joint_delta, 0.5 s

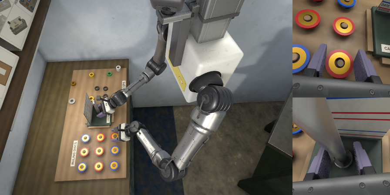R joints 2 8 -27 90 -29 -38 -134, 516 -127 913, 85 1 -53, 1 -100 0, 46. L joints 32 26 -89 93 -29 -56 -87, 458 52 902, 82 -21 -53, -24 -97 0, 53. Torso joints 563. Base. Camera 391 515 2068, -15 -49 -86, -95 30 -1

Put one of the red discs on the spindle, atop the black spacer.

R409543514614505486491504 L552477516585590416415494 B500500500
